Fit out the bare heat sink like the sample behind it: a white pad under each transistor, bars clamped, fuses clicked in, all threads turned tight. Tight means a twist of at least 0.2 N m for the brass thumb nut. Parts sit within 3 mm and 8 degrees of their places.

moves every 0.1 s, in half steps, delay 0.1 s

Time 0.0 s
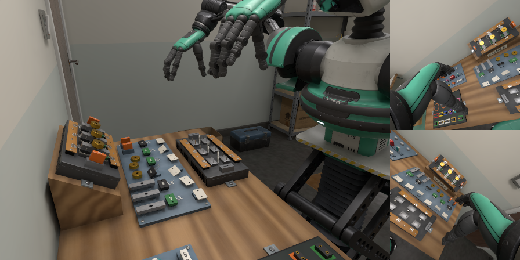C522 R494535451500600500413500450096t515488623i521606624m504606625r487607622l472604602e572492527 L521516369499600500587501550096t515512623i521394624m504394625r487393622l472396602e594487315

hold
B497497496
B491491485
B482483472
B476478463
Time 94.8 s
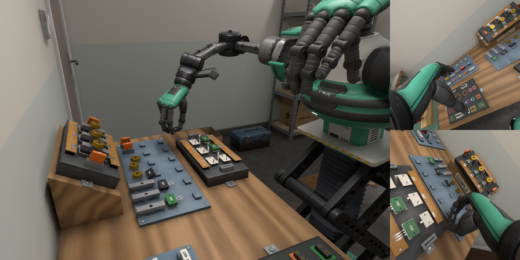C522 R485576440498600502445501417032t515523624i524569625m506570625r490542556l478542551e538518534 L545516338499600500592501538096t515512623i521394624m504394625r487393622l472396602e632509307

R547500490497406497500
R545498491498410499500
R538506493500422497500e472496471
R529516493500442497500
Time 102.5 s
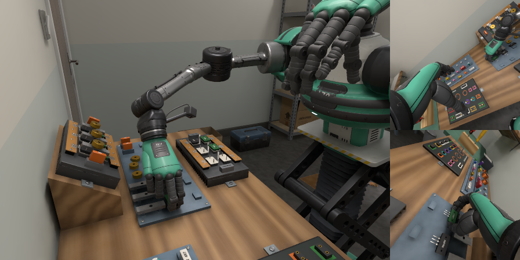C522 R486591369500600500539500408032t515524624i524571625m507571625r490540563l479539556e518528459 L545516337499600500592501538096t515512623i521394624m504394625r487393622l472396602e632509307

Ri499492499r500500497l500500498
Rr500500497l500500498
R502496501
R502478501t501512497m500495498r500501497l500501498
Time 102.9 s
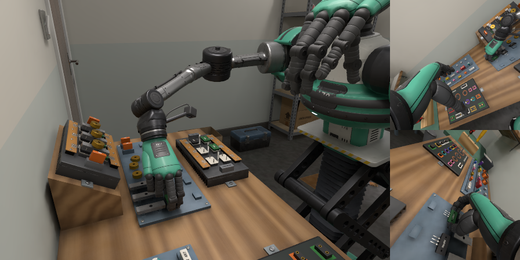C522 R486591369500600500539500408032t515523624i524569626m506570625r491540559l479539554e518528459 L545516337499600500592501538096t515512623i521394624m504394625r487393622l472396602e632509307

R505454504
R519432521e489454543
R538426545i499494499r499501499l500501499e487440581
R560450574e488446610
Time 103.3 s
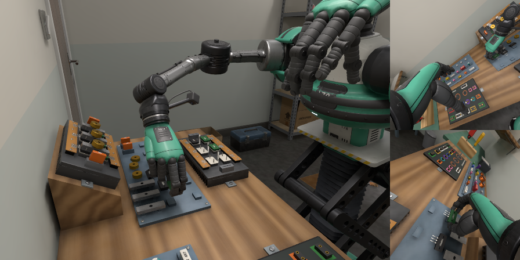C522 R488581372499600500538500408032t515523624i524569626m506570625r491541557l479540552e517523464 L545516337499600500592501538096t515512623i521394624m504394625r487393622l472396602e632509307

R579480595501502498500e497462631
R588498603r500502499l500501499e507472629
R588500603500502497500e517478622
R585500598e527482614
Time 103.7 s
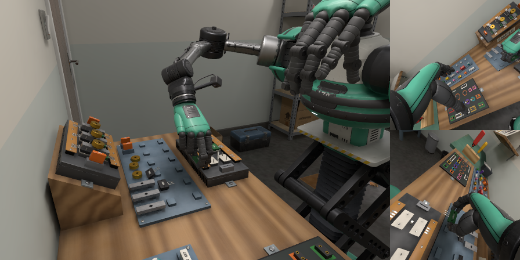C522 R504576391499600500537500407032t515523624i523570626m506570625r490543556l478542551e516514488 L545516338499600500592501538096t515512623i521394624m504394625r487393622l472396602e632509308

R579502590501502498500
R563510571
R546522554
R522526529
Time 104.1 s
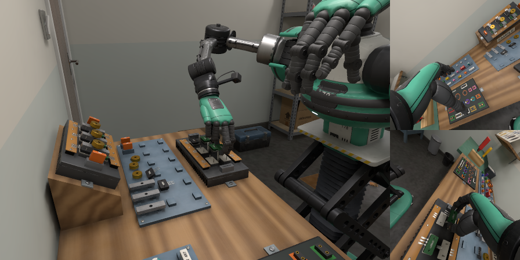C522 R518578408498600500536500407032t515523624i523570626m506570625r490543556l478542551e522512509 L545516338499600500592501538096t515512623i521394624m504394625r487393622l472396602e632509308

R508522509
R502514501
R500506500
hold
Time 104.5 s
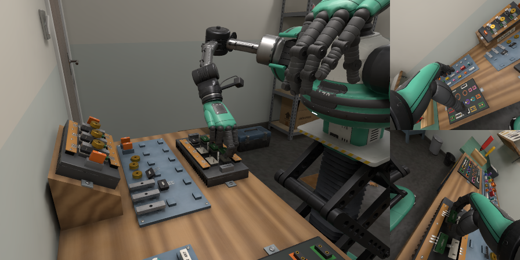C522 R520582410499600500536501407032t515523624i523570626m506570625r490543556l478542551e523514513 L545516337499600500592501538096t515512623i521394624m504394625r487393622l472396602e632509308

hold
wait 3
R501500498
R501504496
R500506497
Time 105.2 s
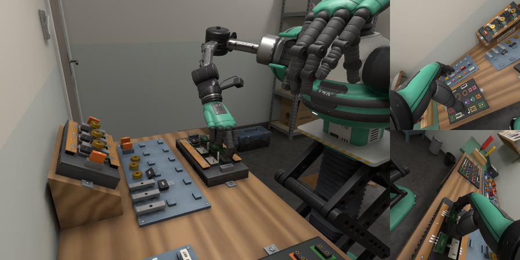C522 R520582410499600500536501407032t515523624i523570626m506570625r490543556l478542551e523514513 L545516338499600500592501538096t515512623i521394624m504394625r487393622l472396602e632509308

R500506497
R500506500
R500508500t500512498i500493498
R500510500
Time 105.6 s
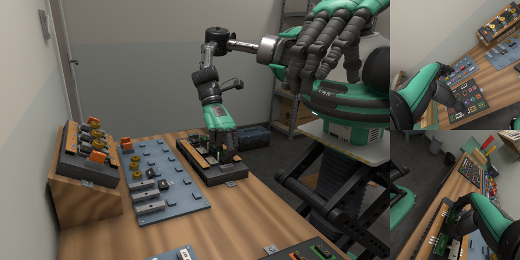C522 R520583410499600500536501407032t515523624i523570626m506570625r490543556l478542551e522514512 L545516337499600500592501538096t515512623i521394624m504394625r487393622l472396602e632509308

R500510500
R502506501
R502504501t501509498i499496499m500497499
Rt500503500i500499500m500499500
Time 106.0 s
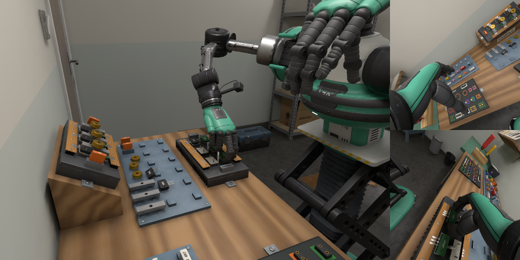C522 R520585410499600500536500407032t514522624i524569625m506570625r490543556l478542551e522515512 L545516337499600500592501538096t515512623i521394624m504394625r487393622l472396602e632509308

Rt500499500i500501500m500501500
Rt500499500i500501500m500501500
Rt500498500i500502500m500502500
Rt500498500i500503500m500503500
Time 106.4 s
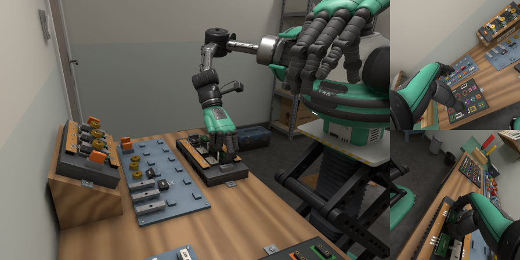C522 R520585410499600500536500407035t514521625i524570625m506571625r490543556l478542551e522515512 L545516338499600500592501538096t515512623i521394624m504394625r487393622l472396602e632509308

Rt500495500i500506500m500505500r500499501l500499501
Rt501497500r500499502
Rr500498506l501498505
Rr500499504l501499504
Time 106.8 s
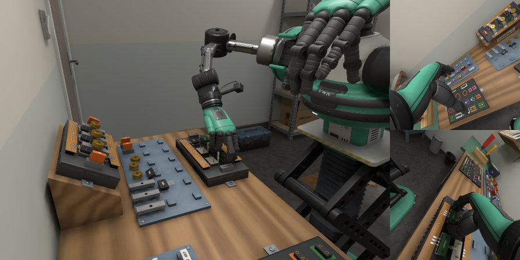C522 R520585410499600500536501407044t514517625i524576625m506576625r490542557l478541551e522515512 L545516338499600500592501538096t515512623i521394624m504394625r487393622l472396602e632509308

Rr500499507l501499506
Rm500500501r500499505
Rl500499504
hold
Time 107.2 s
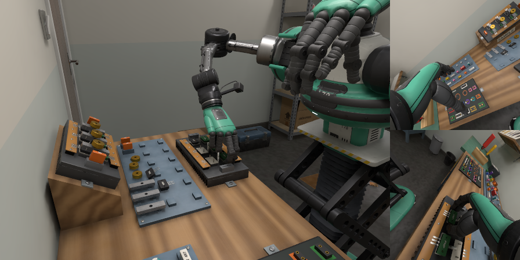C522 R520585410499600500536501407045t515517625i524577625m506577625r490541564l479540558e522515512 L545516338499600500592501538096t515512623i521394624m504394625r487393622l472396602e632509308

Rr500500501
R500496500
R500482500e503488505
R494464498e503482500
R467458480e494484482
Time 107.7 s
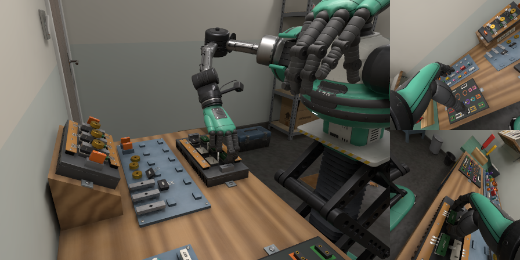C522 R520584410499600500536501407045t515517625i524577625m506576626r490540566l478539560e522514512 L545516338499600500592501538096t515512623i521394624m504394625r487393622l472396602e632509308

R435462459e482496456
R409478444500498500500e475504434
R398492438e472512416
R395500435e475518408
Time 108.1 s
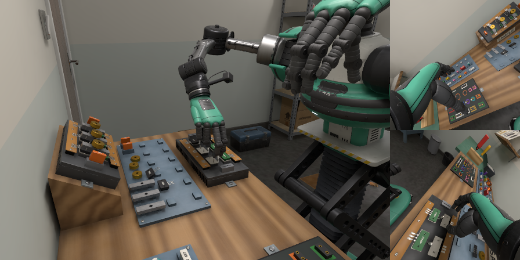C522 R509576403499600500537501407045t515517625i524577625m506576626r490540566l478539560e519513504 L545516338499600500592501538096t515512623i521394624m504394625r487393622l472396602e632509308

R395500435e480522402
R403504439499498502500e487528397
R415514446e496530402
R443532465
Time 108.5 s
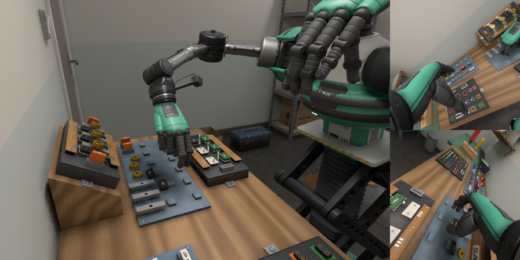C522 R488577389500600500538500407045t515517625i524577625m506576626r490540566l478539560e515518483 L545516338499600500592501538096t515512623i521394624m504394625r487393622l472396602e632509307

R472548484
R490544497
R497528500
R502514501
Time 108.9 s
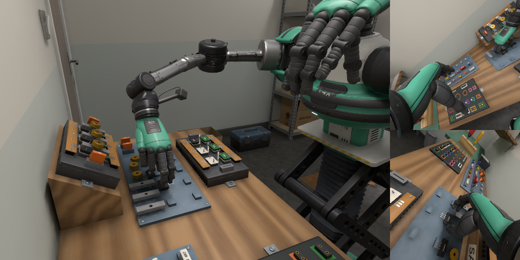C522 R480585384500600500538500408045t515517625i524577625m506576626r490540566l478539560e515524473 L545516337499600500592501538096t515512623i521394624m504394625r487393622l472396602e632509308

hold
R500500500
hold
hold
hold
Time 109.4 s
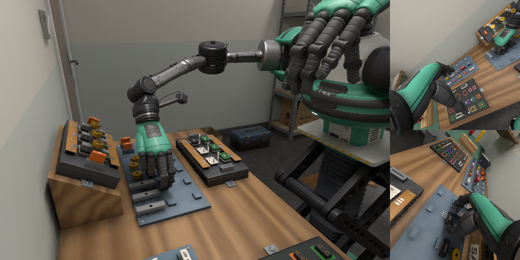C522 R480586384500600500538500408045t515517625i524577625m506576626r490540566l478539560e515525473 L545516337499600500592501538096t515512623i521394624m504394625r487393622l472396602e632509308

R500506500
R499512502
R499518502
R500518500
R501514498
